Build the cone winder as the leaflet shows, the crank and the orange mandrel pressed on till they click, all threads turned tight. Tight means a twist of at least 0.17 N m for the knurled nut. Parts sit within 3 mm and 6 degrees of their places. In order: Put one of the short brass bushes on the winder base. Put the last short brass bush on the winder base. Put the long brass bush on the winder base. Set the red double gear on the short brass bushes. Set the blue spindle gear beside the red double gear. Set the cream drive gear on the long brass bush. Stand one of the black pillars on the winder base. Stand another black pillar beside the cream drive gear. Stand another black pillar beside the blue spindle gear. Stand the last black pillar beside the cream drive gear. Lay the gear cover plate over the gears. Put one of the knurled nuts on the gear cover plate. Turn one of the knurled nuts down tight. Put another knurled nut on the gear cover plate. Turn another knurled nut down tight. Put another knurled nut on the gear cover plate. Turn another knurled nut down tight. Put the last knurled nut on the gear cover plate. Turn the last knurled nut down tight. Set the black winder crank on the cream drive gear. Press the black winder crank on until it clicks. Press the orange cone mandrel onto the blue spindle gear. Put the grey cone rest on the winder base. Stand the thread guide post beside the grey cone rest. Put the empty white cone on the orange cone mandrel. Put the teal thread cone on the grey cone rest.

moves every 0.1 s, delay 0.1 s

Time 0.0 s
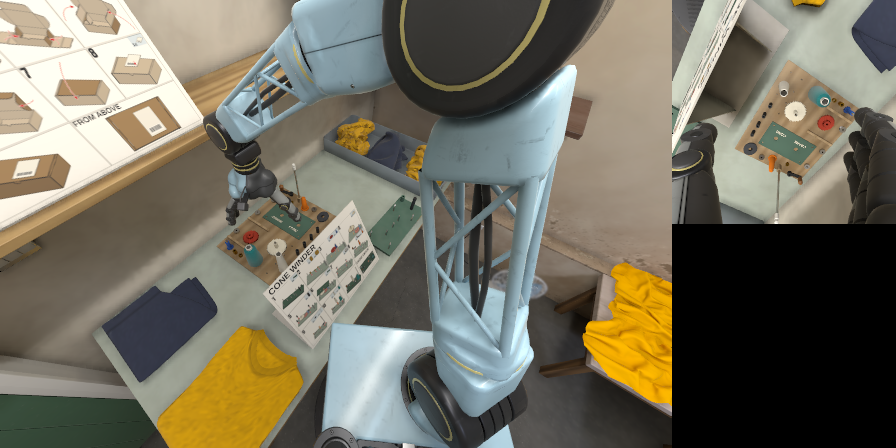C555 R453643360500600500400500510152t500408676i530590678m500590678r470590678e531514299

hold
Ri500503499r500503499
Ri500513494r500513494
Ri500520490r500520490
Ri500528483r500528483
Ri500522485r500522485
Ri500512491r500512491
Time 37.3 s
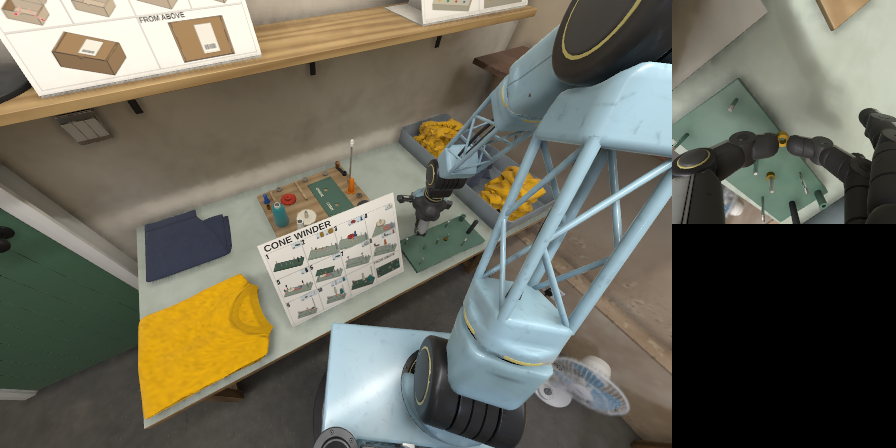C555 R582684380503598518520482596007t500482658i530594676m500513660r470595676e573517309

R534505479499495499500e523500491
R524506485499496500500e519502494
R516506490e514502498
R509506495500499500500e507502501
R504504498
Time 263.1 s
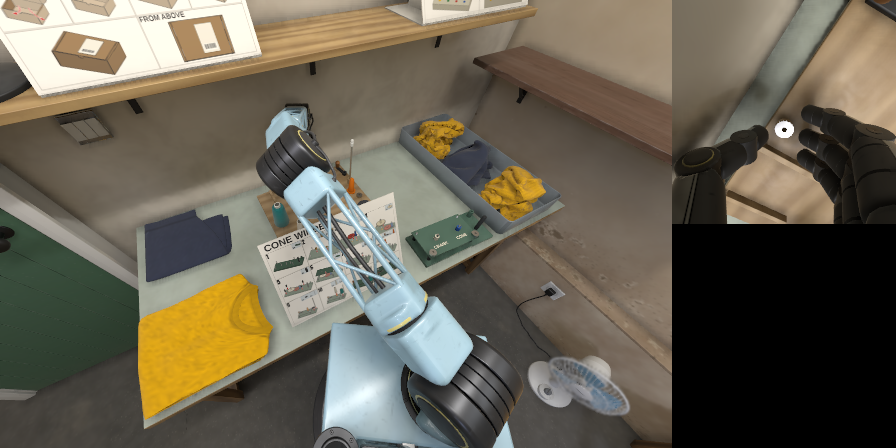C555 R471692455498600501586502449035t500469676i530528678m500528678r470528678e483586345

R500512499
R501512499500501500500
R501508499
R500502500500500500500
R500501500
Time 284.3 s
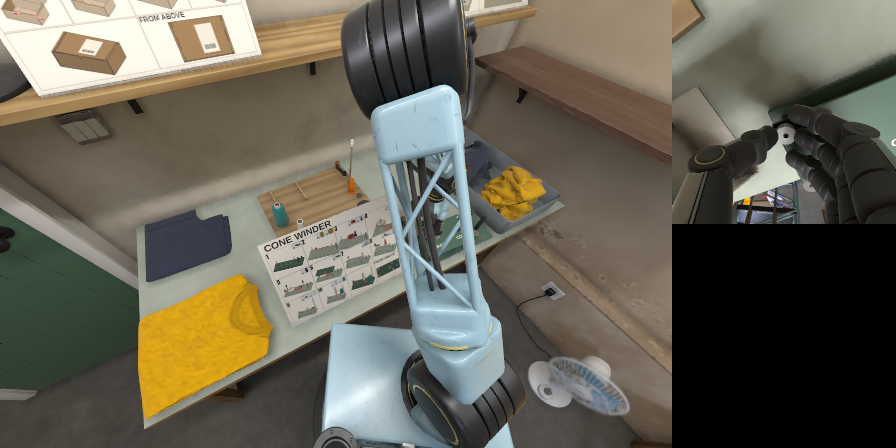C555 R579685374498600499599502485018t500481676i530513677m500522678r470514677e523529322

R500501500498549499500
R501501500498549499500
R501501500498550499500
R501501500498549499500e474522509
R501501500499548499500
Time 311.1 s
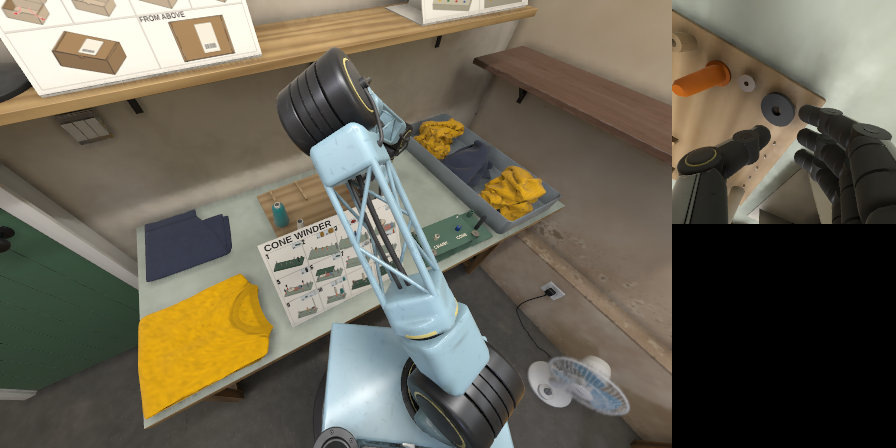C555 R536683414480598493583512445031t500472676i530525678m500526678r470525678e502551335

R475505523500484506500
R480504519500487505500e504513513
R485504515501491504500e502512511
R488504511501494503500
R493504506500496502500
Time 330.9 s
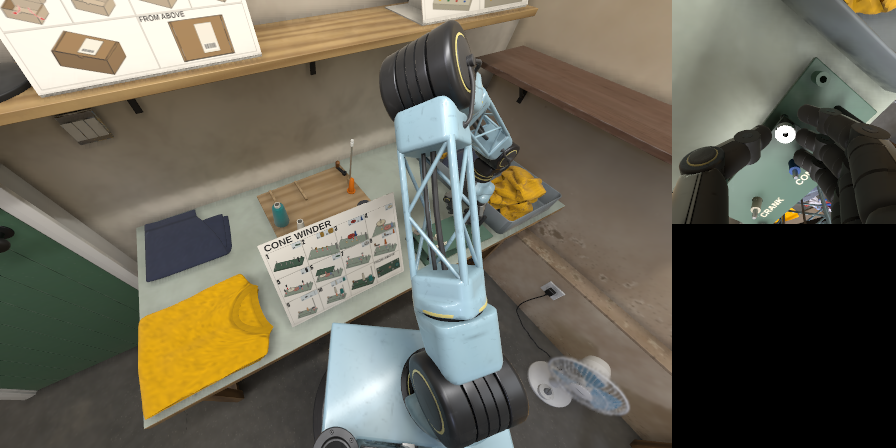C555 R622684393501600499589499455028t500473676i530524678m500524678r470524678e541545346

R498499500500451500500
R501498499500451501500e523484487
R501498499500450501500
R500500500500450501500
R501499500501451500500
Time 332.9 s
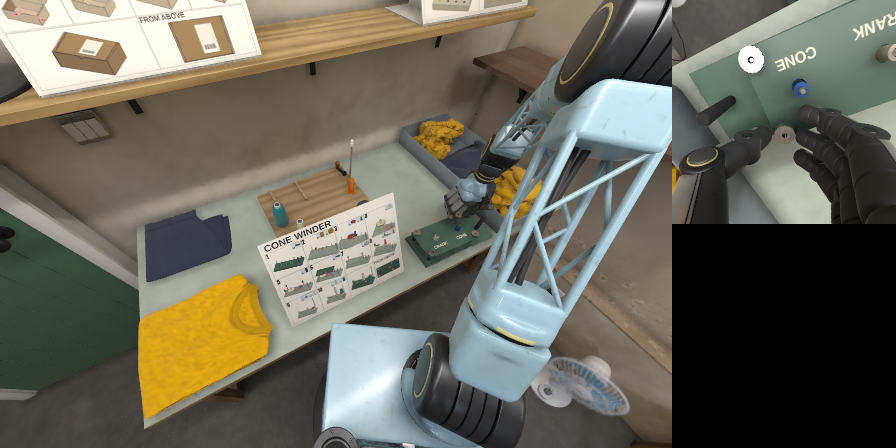C555 R623684393498600500400498492028t500473676i530524678m500524678r470524678e589529324

R501501501500446500500t500506500i500495500m500496500r500495500
R501501501500456501500i500495500r500495500
R500501500500476501500t500502500i500499500m500501500r500499500
Rt500506498i500498499m500497499r500497499
Rt500514494i500493497m500491497r500493497
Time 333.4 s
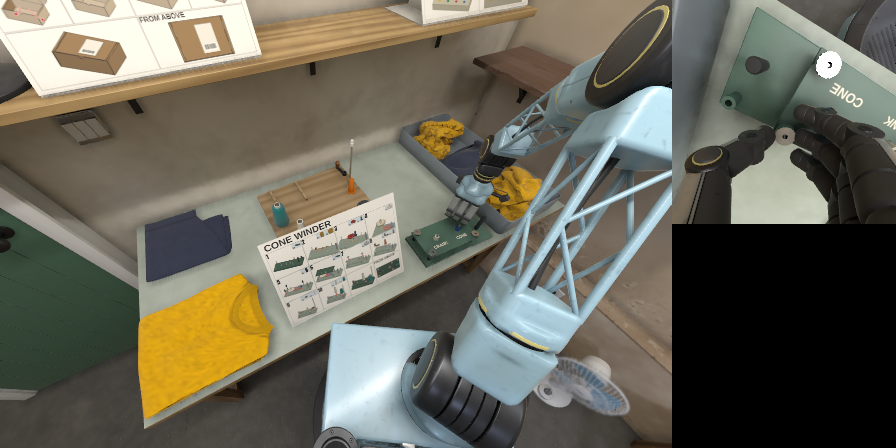C555 R622685393498600498436498423022t500478676i530519678m500523678r470520678e599531321

Rt500522490i500489496m500487496r500489496
R500500500500511500500t500519491i500491497m500487496
R500500499500531500500t500519492i500494498m500485495r500493498e484498506
R499500498500548499500t500515493m500484495r500497499
R498500498500555499500t500513495i500499500r500499500
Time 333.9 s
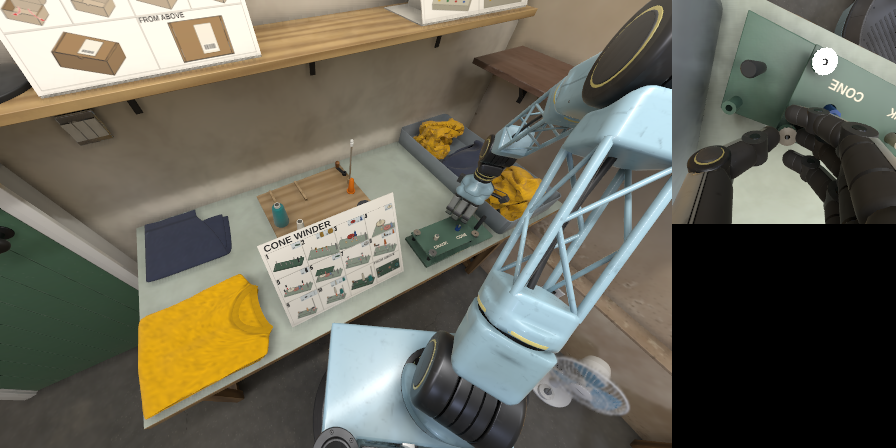C555 R623685393498600499423498436017t500483674i530509674m500524678r470509674e596531322

R498500498499556500500t500511496i500501501m500485496r500501501
R498500498499555500500t500510496i500502501r500502501
R498500499500555500500t500510497i500502501m500486496r500502501
R498500499500554500500t500509497i500502501m500487496r500502501
R498501499500554500500t500508497i500502501m500488496r500503501e474502511
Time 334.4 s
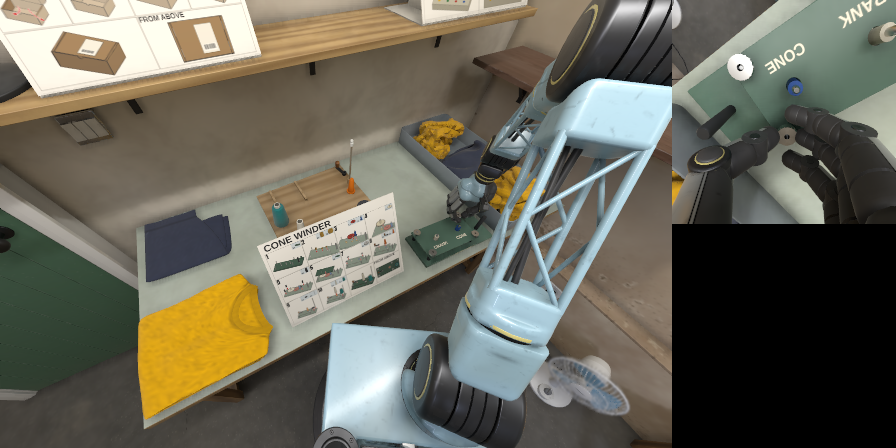C555 R623685392498600500404498527017t500482674i530510675m500523679r470509675e586530326

R498501500499553500500t500507498i500502501
R498500500499553499500t500505498i500502501m500490497r500503501
R499501500500553499500i500502501m500490497
R498501500500553500500
R499501500500552500500
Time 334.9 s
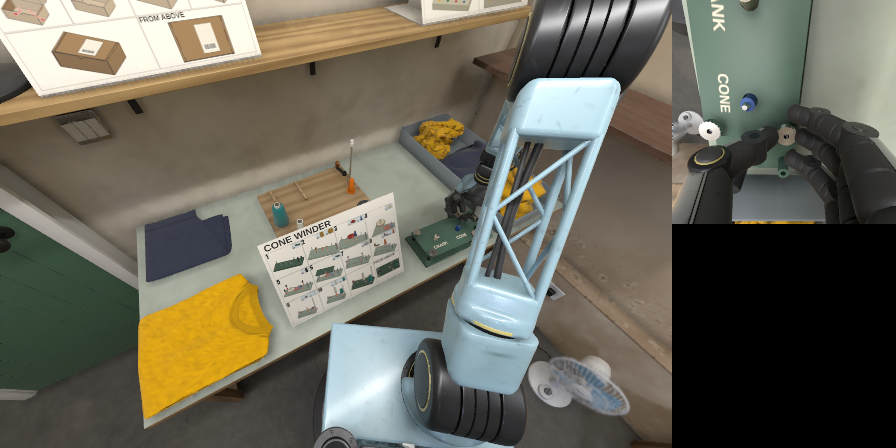C555 R622685392499600502466498594018t500481675i530512676m500523678r470513676e573531331

R499501500499552500500t500507498m500489497r500499500e472508513
R499500500499552499500
R500501501500551499500
R500501501500550500500
R500501501500550500500
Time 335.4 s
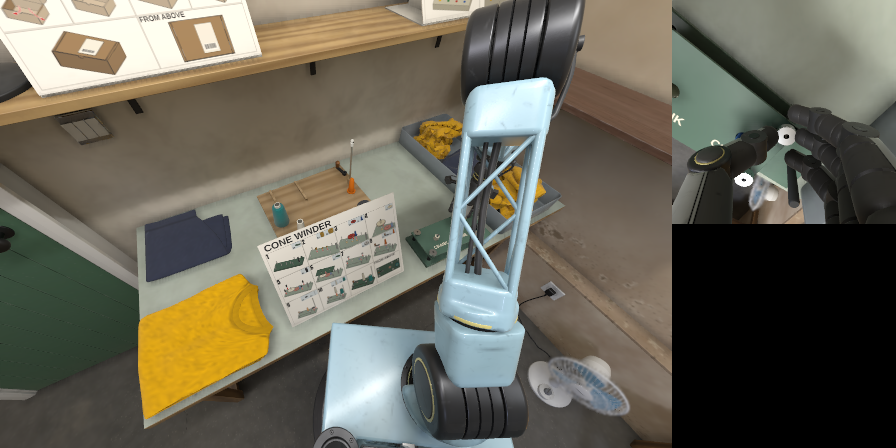C555 R622685392501600501556499583018t500481675i530513677m500523679r470512676e560534336

R500501501499550499500t500505498m500490497r500501500e472514514
R500500500499549499500
R501501500500549499500e473517514
R501501500500549500500t500505499
R500501501500549500500
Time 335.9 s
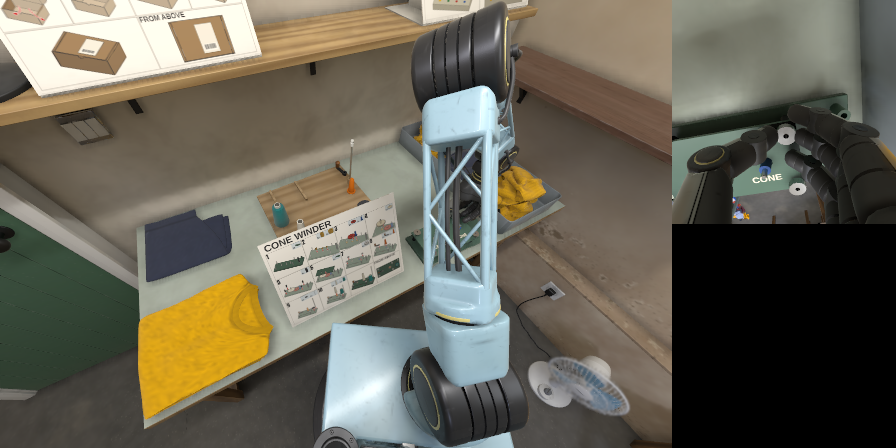C555 R622685393501600500600499508018t500481675i530513677m500522679r470513676e547541343

R500501501499548500500t500507498e477520513
R500501500499547499500
R501501501499547499500t500506498
R501501500500548499500m500492497e481520512
R501501500500548500500t500505498i500501500m500491497
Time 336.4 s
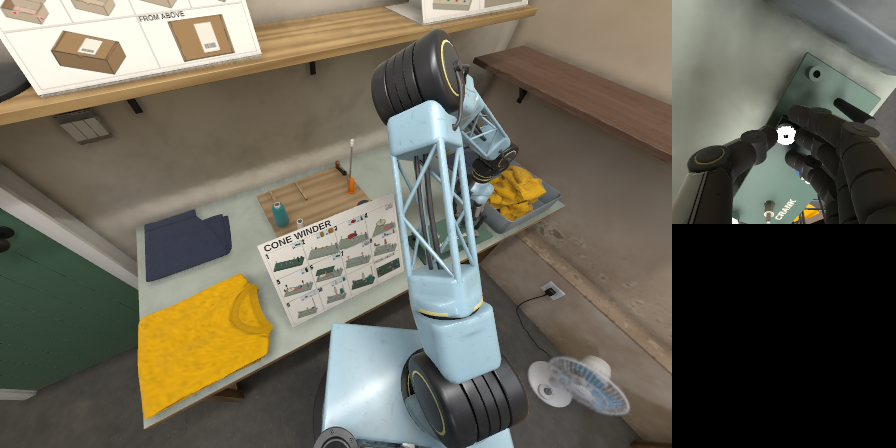C555 R622685393501600498571498429018t500481676i530513677m500522679r470513676e536550349

R501501500500547500500e483522512
R502501500500547500500
R501501499499546499500t500504499m500492498
R501500499499532500500t500502500m500497499
R501498500500514500500t500500501m500501500
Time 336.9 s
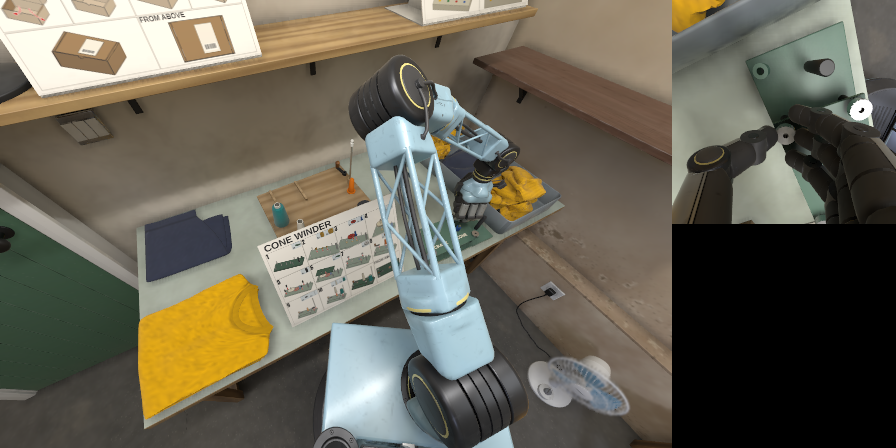C555 R622685393500600498493498400018t500480675i530514677m500522678r470513676e528561355

R501498499500503500500t500499500r500501500
R500499499i500501500m500501500r500502500
Rt500499499i500502500m500501500
Rt500498499i500503500m500503500r500503500
Rt500495500i500507501m500505500r500507501
Rt500495500i500508501m500503500r500508501
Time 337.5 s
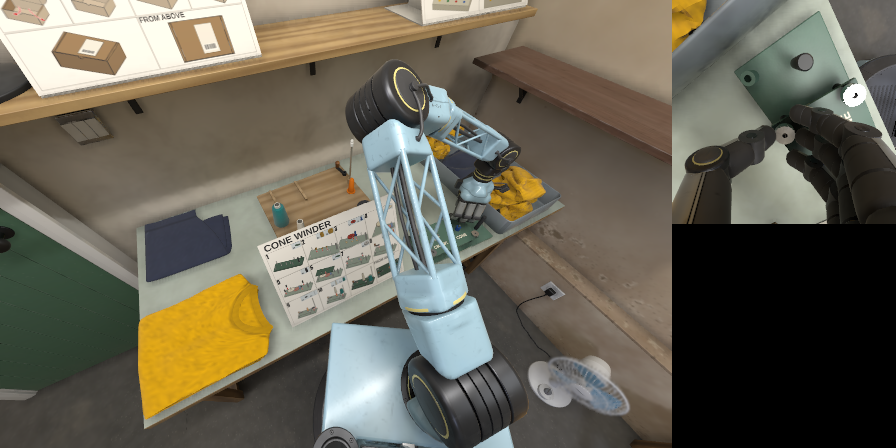C555 R622684393499600498481498402023t500478676i530515677m500524679r470515676e527562355

Ri500507501m500500499r500507501
R500500500500498500500m500498500
R500500500500483500500m500498500e503495497
R499499500500465500500i500501500
R499498499500455500500r500501500
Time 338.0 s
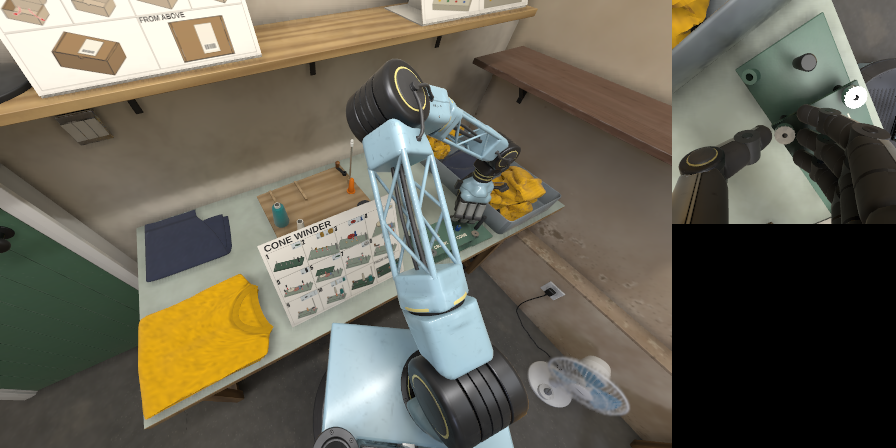C555 R622684393500600498490498401029t500473676i530523678m500525678r470523678e528561355

R499497499500453500500e514479490
R500498499500452500500
R500499500500452501500e516481489
R500499499500453501500
R500499500501453500500
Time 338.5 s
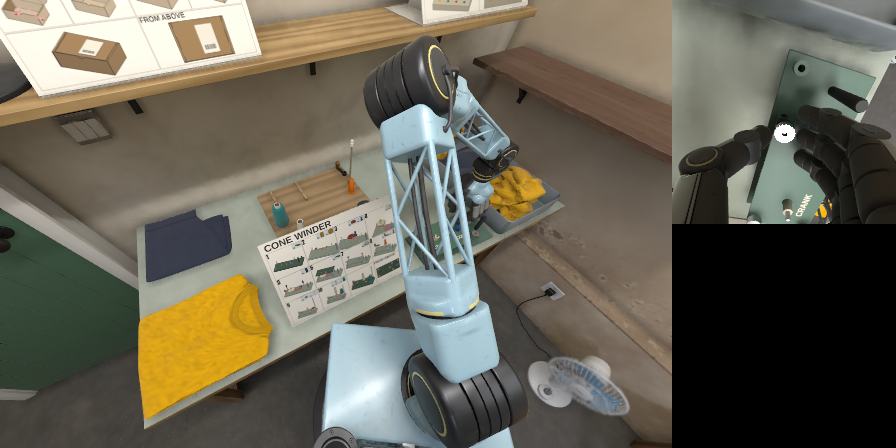C555 R622684393501600498567498426029t500473676i530524678m500525678r470524678e535551349

R499498499501452500500e519480488
R500499499500452500500
R500500499500452500500
R500500500500451501500
R500499499500450501500
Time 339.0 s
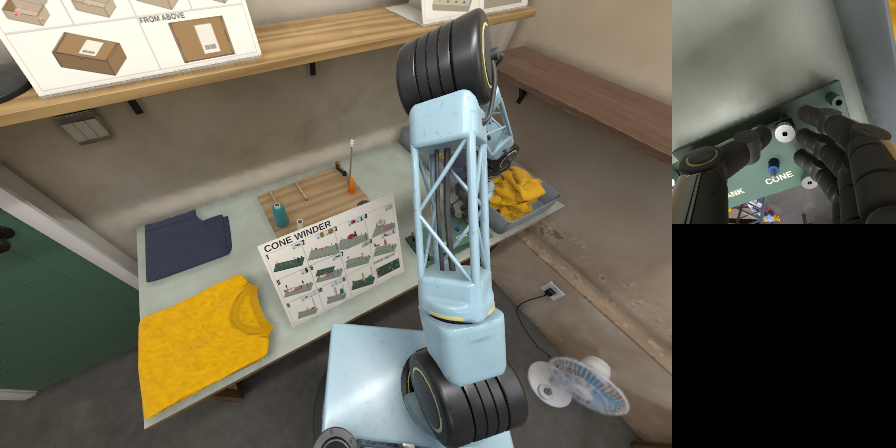C555 R622684393502600500600498503029t500473676i530524678m500525678r470524678e546541343

R500499499500450500500e523487487
R500499499501451500500
R500500499500451501500
R502500500500451501500
R501500500500450500500e523492490
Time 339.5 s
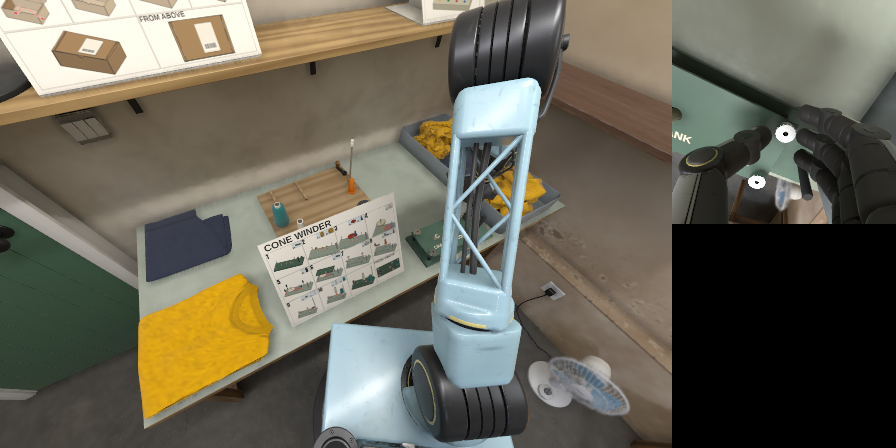C555 R622683392501600501560498580029t500473676i530524678m500525678r470524678e559534336

R501499500501450500500
R500500500500450501500
R501500500500449501500
R501500500500448500500e522496491
R501500500501448500500
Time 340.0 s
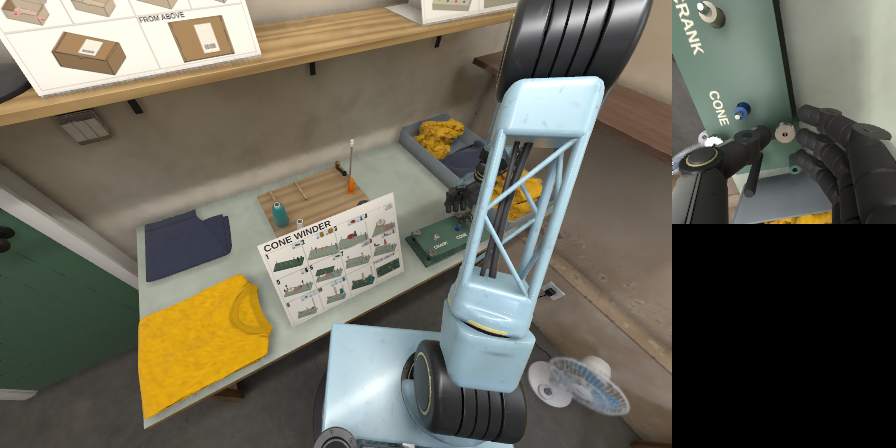C555 R622684392499600501473499596029t500473676i530524678m500525678r470524678e572530330

R500501501500448501500
R501501500500449501500
R500501501500449501500e520499493
R500501500501448500500
R500501501501448500500
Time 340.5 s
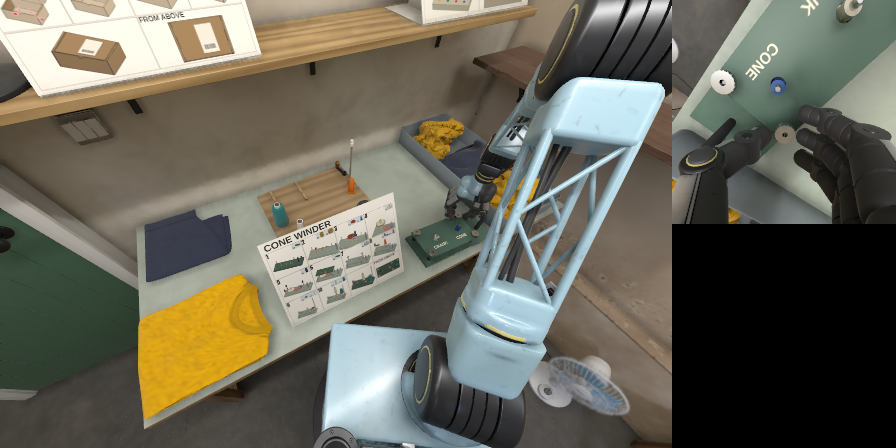C555 R622684393498600500406498535029t500473676i530524678m500525678r470524678e583529326

R501501500500447500500
R500502501500446501500t500502500i500498500m500497499r500499500
R499502501500446501500t500505500i500496500m500494499r500496500e521503493
R501501501500451500500m500494500
R500500500500470500500t500505500i500496500m500499500r500496500
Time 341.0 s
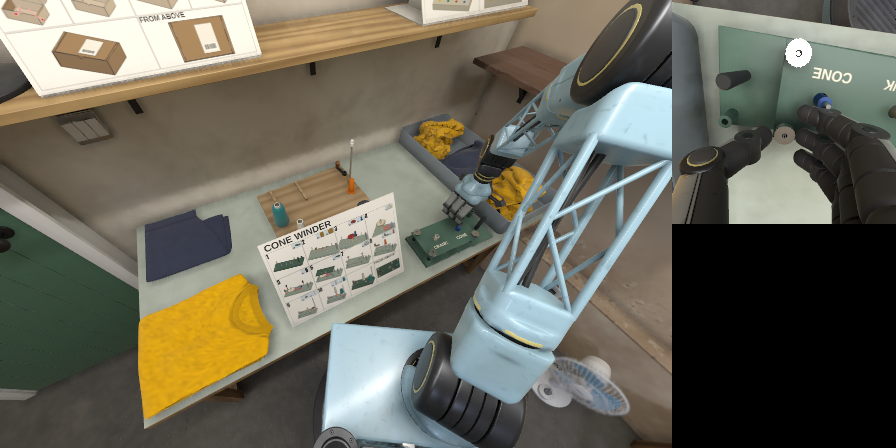C555 R622685393498600499418498443025t500475676i530522678m500523678r470523678e595530322

R501501500501489500500t500504500i500496500m500501500r500496500
Rt500501499i500501500m500498499r500501500
R501500500t500511495i500496498m500491497r500496498
R500500500500506500500t500520491i500491496m500485495r500492496
R500500500500525500500t500514495i500494498m500489497r500494498
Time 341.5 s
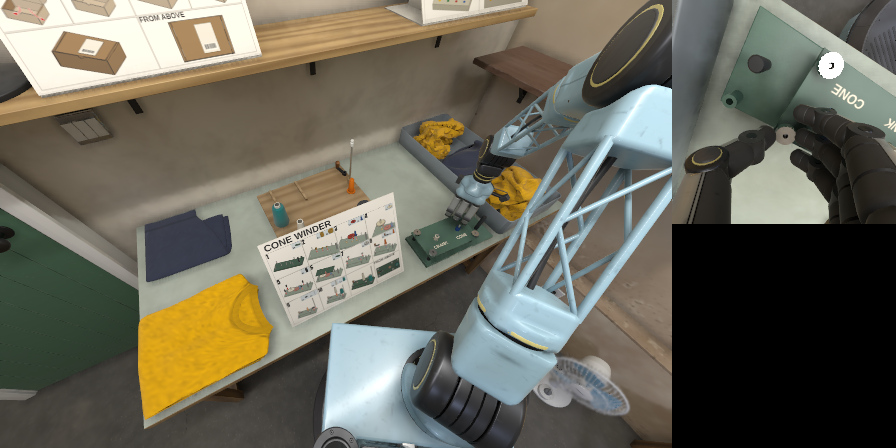C555 R623685393499600499437498423021t500479675i530519677m500523678r470519677e597530321

R500500499500544500500t500514495i500496499m500486496r500496499
R499500498499553500500t500514494i500498500m500484495r500497500e478499509
R499500498499555500500t500516493i500497499m500483494r500497499
R498500499500555500500t500517493i500495499m500481494r500496499
R498501499500555500500t500515494i500497499
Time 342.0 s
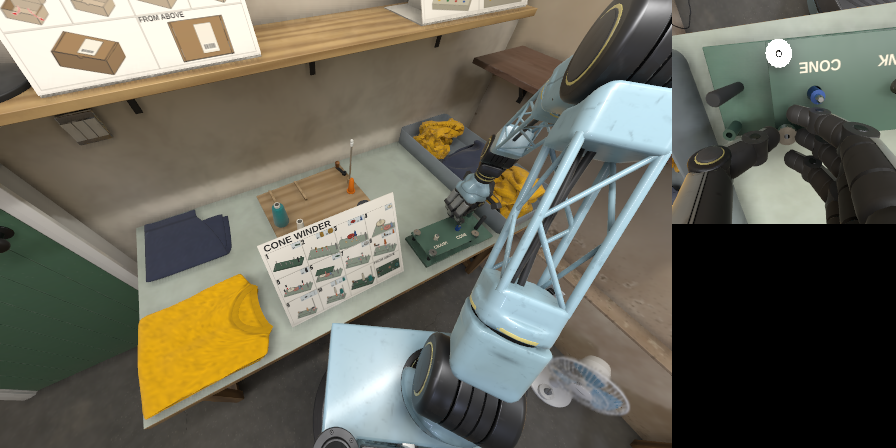C555 R623685393498600499402498483017t500483674i530511675m500523679r470511675e590530324

R498501499500554500500t500513495i500499500m500482494r500499500e475500511
R497501500499554500500t500510496i500501501m500483495r500501501
R497501500499553500500t500508497i500502501m500485495r500502501
R498501500500553500500t500507497i500503501m500485495r500503501
R498501500500553499500t500506498i500503501m500487496r500503501
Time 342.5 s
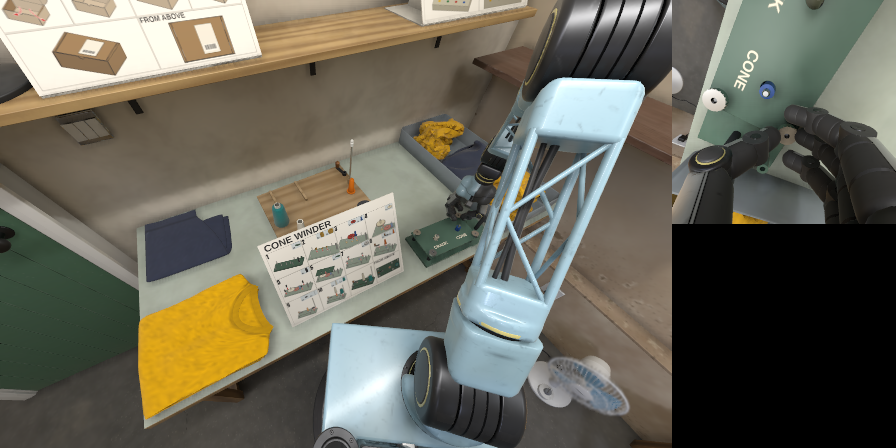C555 R623685392498600501430498571016t500484674i530509675m500523679r470510675e578530329

R498501501500553499500t500505498i500503501m500486495r500503501
R499501501500552500500t500505499m500486496e473507512
R499501500500552500500t500506498
R499502500500552500500t500508498
R500502500499552500500
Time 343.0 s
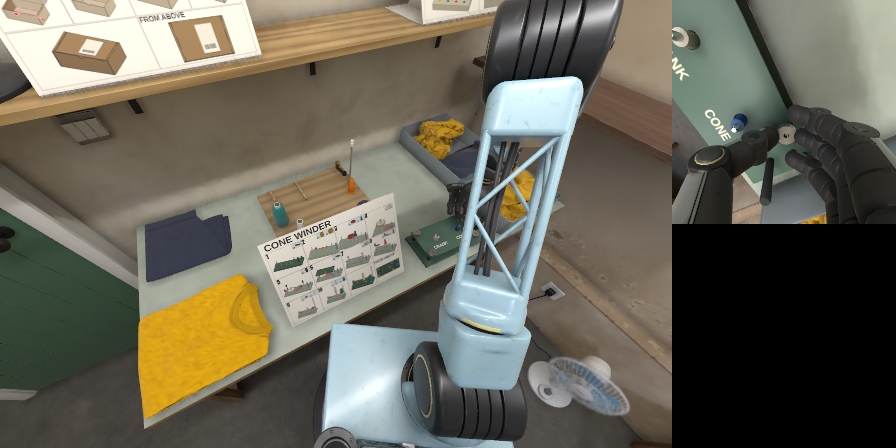C555 R622685392500600502516498599017t500482675i530512676m500522679r470513676e565532334

R500502500499551500500
R500502501500551499500t500506498e472513514
R500502501500550499500t500505498m500488496r500501501
R500502501500550499500i500501501
R500502500499550500500t500505499
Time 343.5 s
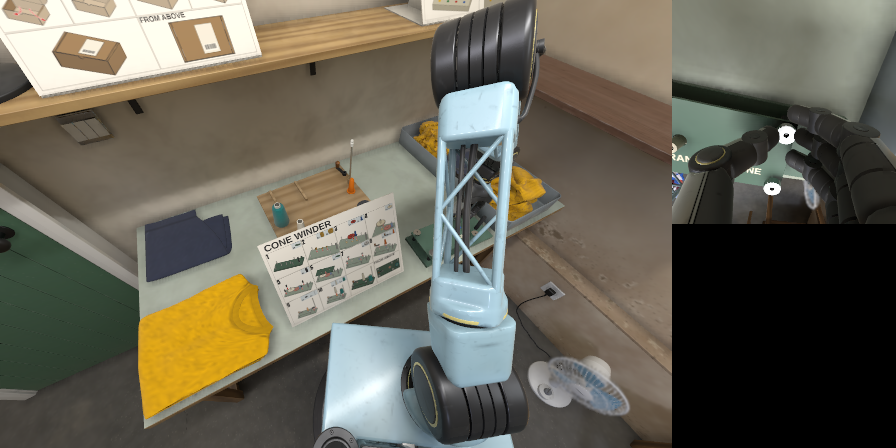C555 R622685392501600501588499548017t500482675i530512676m500522679r470514676e553538340

R500501500499550499500e474519514
R500502501500549499500t500505499
R500502501500549499500i500501500m500490497r500501500e475521514
R501502501500549500500t500504499m500491497
R500502501499548500500t500503499i500502500m500492497
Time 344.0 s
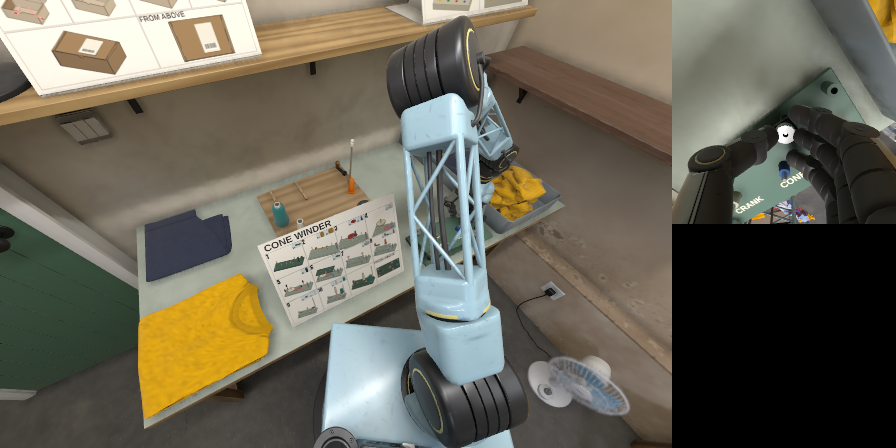C555 R622684393501600500593499462017t500481676i530514677m500521679r470515677e541546347

R501502500499548500500r500501500e480522513
R501502500500548499500m500491497
R501502500500548499500t500505498i500499500m500491497
R501502500500548500500t500507498m500490497r500499500e484523512
R501502500499548500500i500498500m500489497r500498500
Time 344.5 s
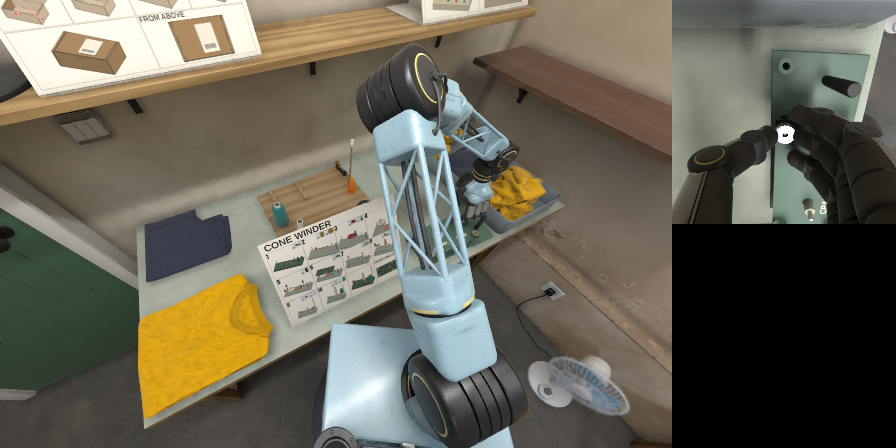C555 R622684393501600499532499405017t500481676i530515677m500521678r470516677e531556352

R501501500499538500500t500504499i500499500m500495499r500499500
R501500500500520500500t500499500i500501500m500499500r500501500
Ri500502500m500501500r500502500
R500500499t500498500i500503500r500502500
Rm500501499r500502500
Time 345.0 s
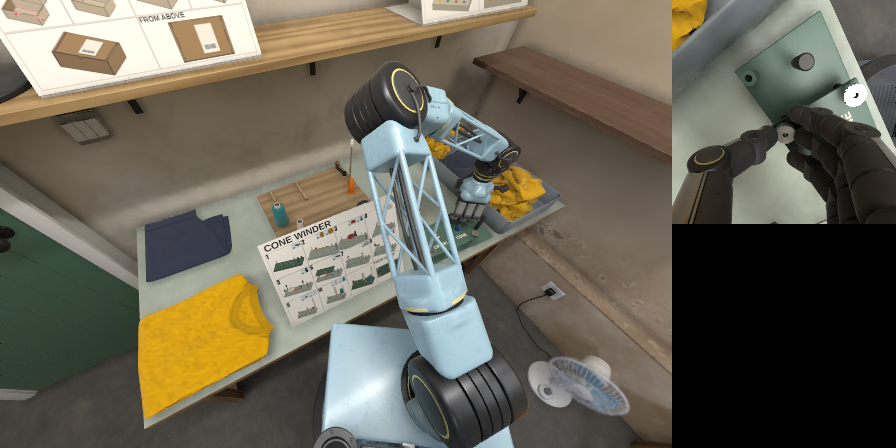C555 R622684393499600499481499402019t500480676i530515677m500522679r470515677e527563355

R500500500t500498500i500503500r500502500
Rt500494500i500506500m500504500r500505500
Rt500493500i500506501m500503500r500506501
Rt500495500i500505501m500501500r500506501
R500500500500491500500t500498500i500503501
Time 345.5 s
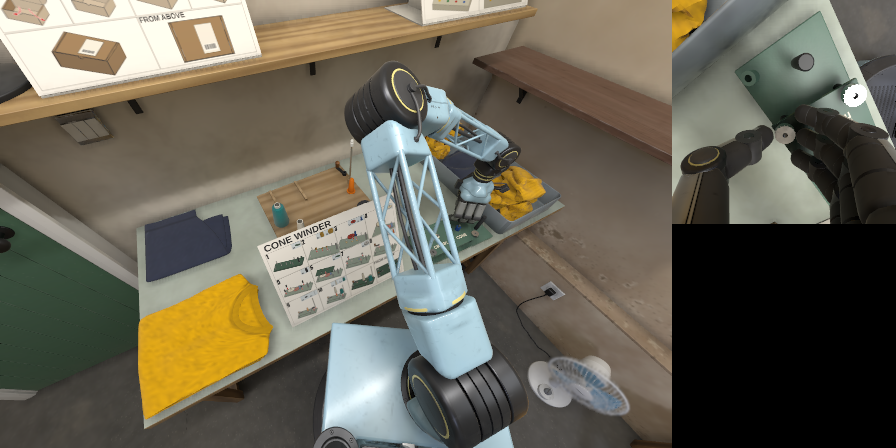C555 R622684393499600499481498402028t500474676i530521677m500525678r470521677e527563355

R499499499500474500500i500502501
R499498499500460500500e509484492
R500498499500454500500i500501500
R500499500500452500500
R500498500500452500500e516480489
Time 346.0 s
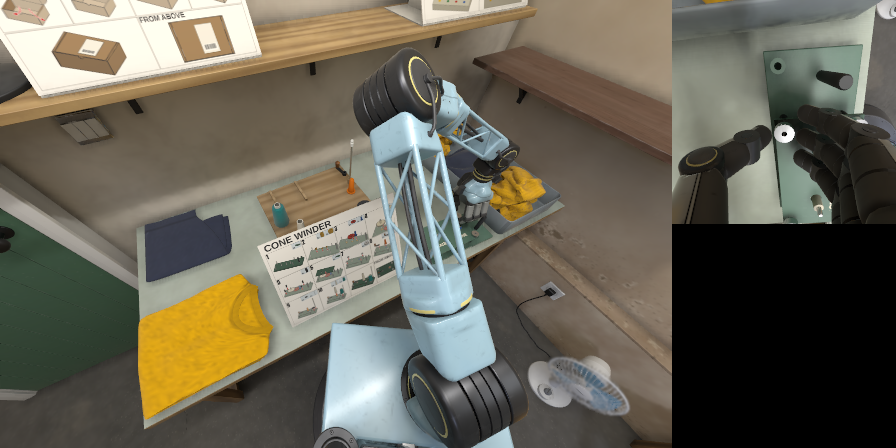C555 R622684393500600498538498407029t500473676i530524678m500525678r470523678e531557352

R499498499500453500500
R499500499500453500500
R500500499500453501500e519481488
R500499499500453501500
R499499500501452500500
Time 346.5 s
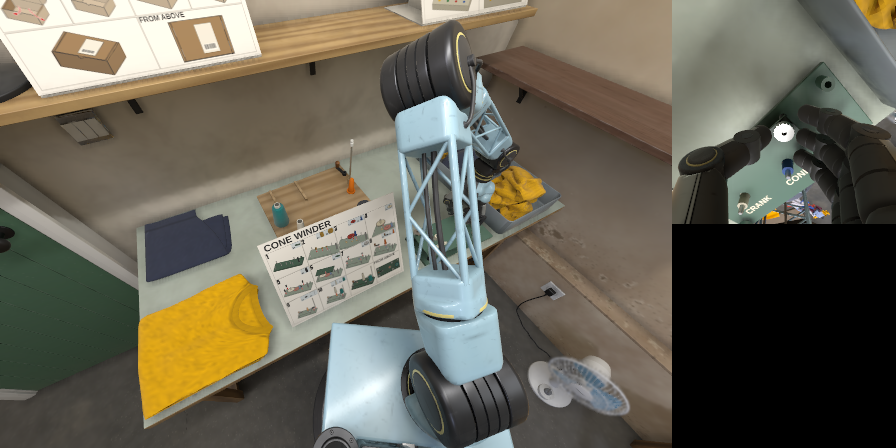C555 R622684393501600499595498468029t500473676i530524678m500525678r470524678e540546347

R500500499501451500500e522483488
R501500499500450500500
R500501500500450500500
R501501499500451501500
R501501499500451501500e525489489
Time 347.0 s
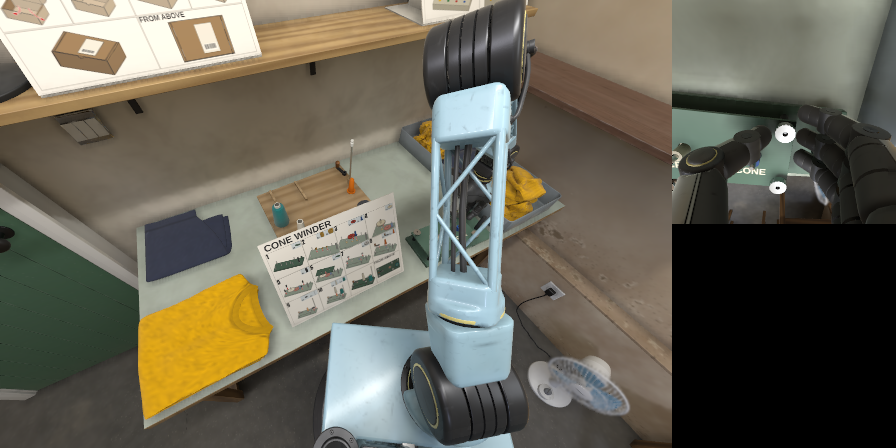C555 R622684392502600501584498554029t500473676i530524678m500525678r470524678e552538340

R501501500500451501500
R500501500500450500500
R501501500501449500500
R500501500501448501500t500502500i500498500m500497500r500499501e525493490
R501501499500448501500t500505500i500495500m500494500r500496501
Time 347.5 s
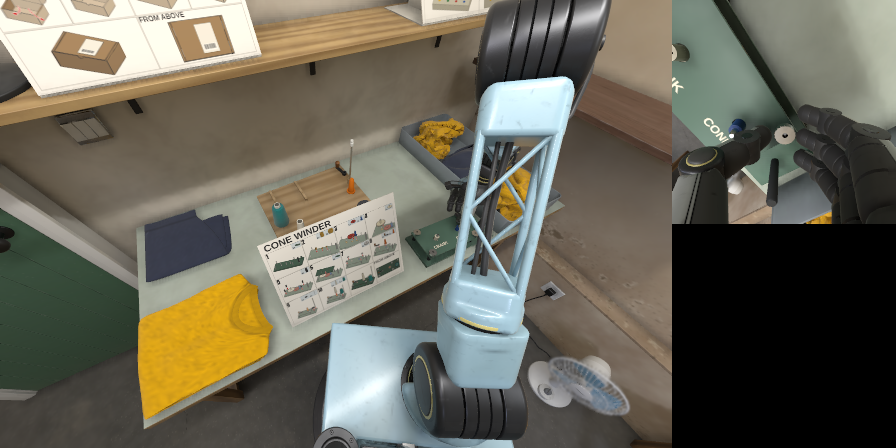C555 R622685392500600502509498600029t500473676i530524678m500525678r470524678e565533334

R501501499500455500500
R501501499500474500500t500505500i500495500m500500499r500494499
R500500499500491500500t500502500i500499500m500497499r500498499
Rt500507498i500497499m500493498r500496499
Rt500513494i500494497m500489497r500493497
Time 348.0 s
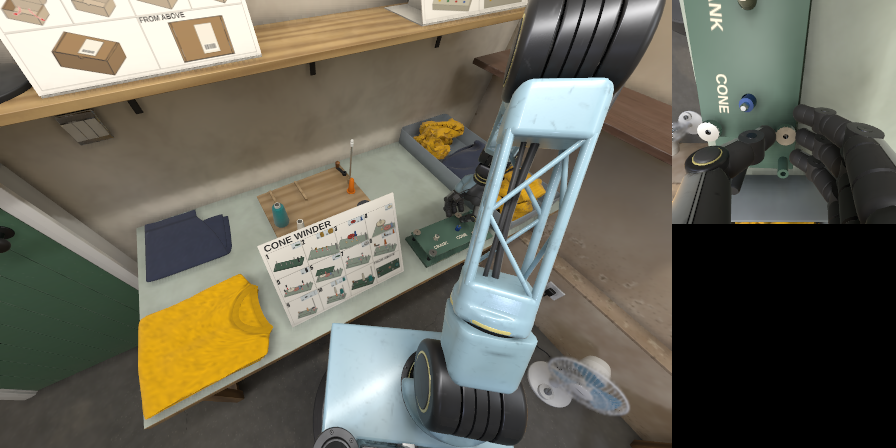C555 R622685392500600501458498591022t500478676i530519678m500523678r470519678e573531331

R500500499500507500500t500518492i500492497m500487496r500491497
R500500500500526500500t500515494
R499500500500543500500t500515494i500495499m500485495r500495499
R498500501500551500500m500483495r500497499
R499500501500552500500t500513495m500484495e472508512
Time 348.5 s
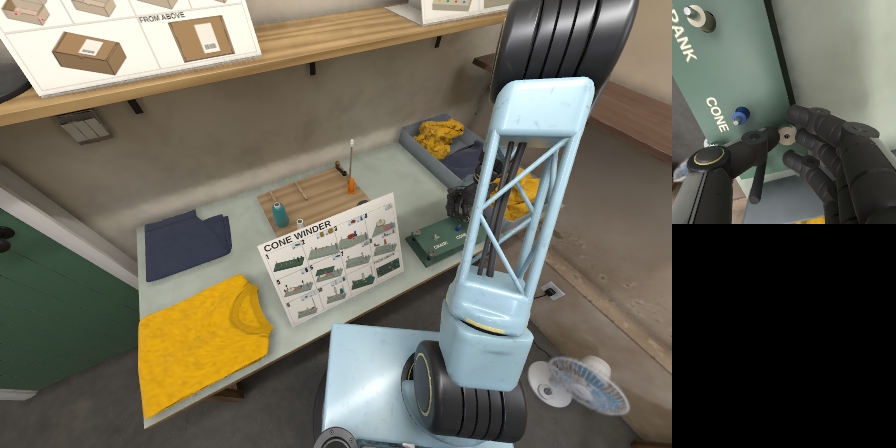C555 R622685392500600502499498600017t500483674i530510675m500523679r470509675e569532333

R499500501500552500500t500512495
R499501501500551500500t500510497i500501501r500501501
R500500501500550500500t500509497m500485495
R500500501499550499500t500508498i500502501m500486496r500502502
R500501501499550499500t500507498m500488497r500502501e471516515
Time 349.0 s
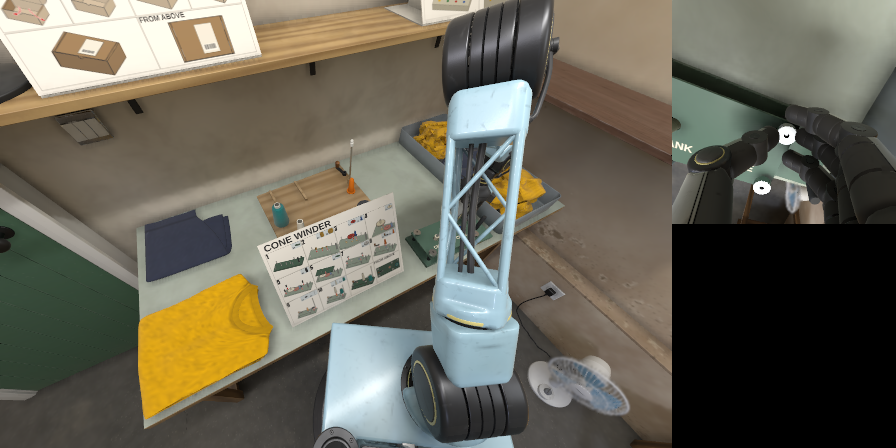C555 R621685392501600501579499562017t500482674i530510676m500523679r470509675e557536338

R500501501500549499500t500505499i500503501m500489497r500503501
R500501501500549500500t500504499i500503501
R501501500500550500500t500502499i500503501m500490497r500503501e476519514
R501501501499549499500t500502499i500503501m500491497
R500501501499548499500
